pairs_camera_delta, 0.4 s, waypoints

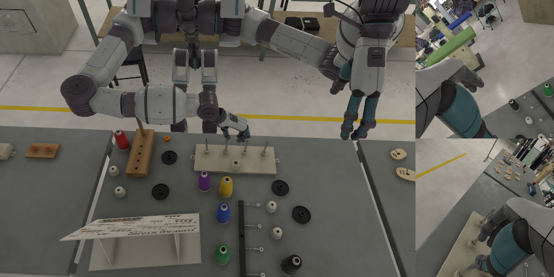R 114 -7 1160, -1 57 82, 100 4 -2, 25, tips 22 36 153, 33 82 155, 9 81 154. L 327 -69 642, -1 58 82, 5 -81 58, 119, tips 21 14 152, 30 -130 154, 6 -130 154. Base. Camera 1850, 0 -58 -81

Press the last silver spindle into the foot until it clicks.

R: position x=-1 y=-3 z=-5 rotation rx=+0.0 ry=+0.3 rz=-0.2 grip=+3 thumb thumb_x=-1 thumb_y=-4 thumb_z=+1 index index_x=+0 index_y=+0 index_z=+0 middle middle_x=+0 middle_y=+0 middle_z=+0 | L: position x=+0 y=+1 z=+0 | base forward=+0 left=+0 turn_left=+0.0
